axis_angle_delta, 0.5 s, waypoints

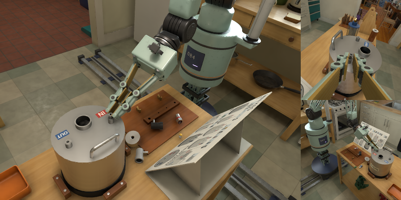R 830 207 240, 86 13 -50, 20 -97 11, 12. Camera 1094 581 720, -54 -49 -69, -73 68 9

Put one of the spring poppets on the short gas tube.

position: 0.0 0.0 0.0; gripper: 2.6
